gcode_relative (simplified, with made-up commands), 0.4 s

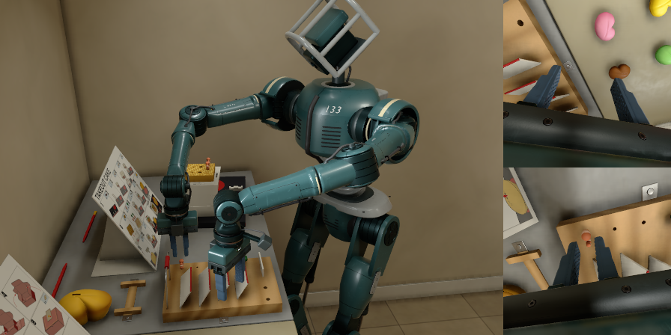R 551 -130 85, -1 0 -100, -81 58 1, 21. L 600 166 151, 0 -1 -100, 95 32 0, 68. Base. Camera 1170 904 836, -61 -70 -38, -75 66 -2

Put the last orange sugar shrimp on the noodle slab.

T1 G91 G1 X1.4 Y1.2 Z-4.7 A0.0 B0.2 C0.0 S21.2
